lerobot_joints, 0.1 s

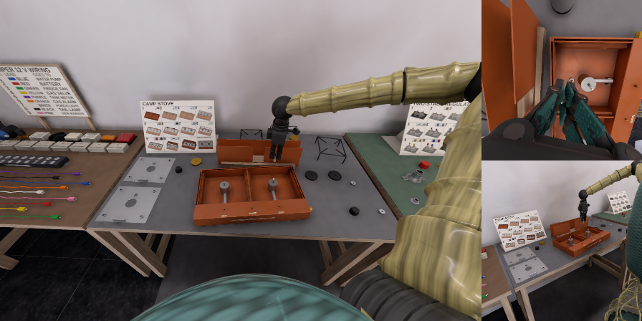R joints 134 56 35 114 -75 -67 -17, 663 -367 164, 1 -1 -100, -87 50 -1, 5. Torso joints 678. Base. Head -18 43. Camera 129 -27 693, 70 -23 -68, -31 -95 0
{"j1.pos": 133.5, "j2.pos": 56.3, "j3.pos": 35.2, "j4.pos": 113.8, "j5.pos": -75.4, "j6.pos": -66.8, "j7.pos": -16.6, "grip.pos": 4, "t1.pos": 678.5, "forward.pos": 0.0, "left.pos": 0.0, "turn_left.pos": 0.0, "pan.pos": -17.9, "tilt.pos": 42.6}

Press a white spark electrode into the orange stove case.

{"j1.pos": 130.5, "j2.pos": 56.3, "j3.pos": 34.6, "j4.pos": 116.9, "j5.pos": -79.0, "j6.pos": -63.6, "j7.pos": -19.8, "grip.pos": 0, "t1.pos": 678.5, "forward.pos": 0.0, "left.pos": 0.0, "turn_left.pos": 0.0, "pan.pos": -17.9, "tilt.pos": 42.6}
